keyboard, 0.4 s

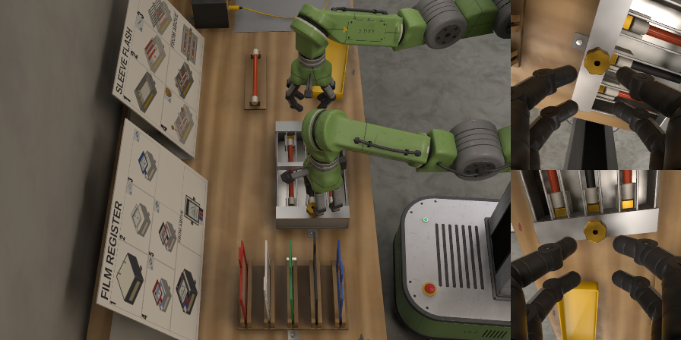R 78 1211 977, 0 100 0, -99 0 10, 31, tips 18 -24 146, 18 23 146, -18 23 146, -18 -23 146. L 91 1233 721, 0 100 0, -27 0 96, 33, tips 18 25 146, 18 -24 147, -18 -25 147, -18 24 147. Base. Camera 1349, -4 84 54, 100 4 0

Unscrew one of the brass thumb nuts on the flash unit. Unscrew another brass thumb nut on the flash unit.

R> d7 f46 w7 e13 x3 thumb 0 4 0 index 0 -5 -1 middle 0 -5 -1 ring 0 5 -1 L> d2 f26 s7 e32 x2 thumb 0 -2 0 index 0 3 0 middle 0 3 0 ring 0 -3 0
